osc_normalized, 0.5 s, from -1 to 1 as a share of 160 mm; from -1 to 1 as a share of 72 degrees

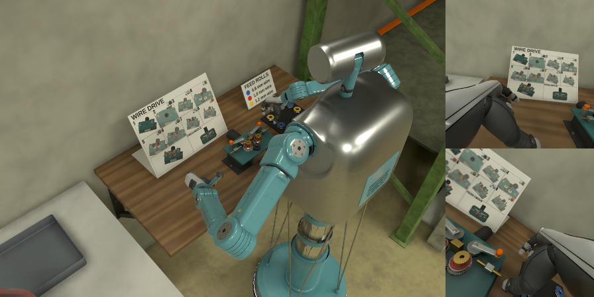R 428 -139 140, 1 15 -99, 100 -8 0, 38, tips 15 10 125, 15 84 125, 6 43 74. L 349 315 157, 26 -70 -67, -94 -35 0, 54, tips 15 0 125, 15 -94 125, 6 -43 74. Base. Camera -483 970 1461, 50 -46 -73, -67 -74 0

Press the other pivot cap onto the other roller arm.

[-0.194, -0.441, 0.038, 0.259, -0.045, -0.103, 0.14, 0.000, 0.000, 0.000, 0.000, 0.000, 0.000, 0.000, 0.000, 0.000, 0.000, 0.000, 0.000, 0.000, 0.000, 0.000, -0.13, 0.000, 0.000, 0.000, 0.000, 0.000, 0.000, 0.000, 0.000, 0.000, 0.000, 0.000, 0.000]
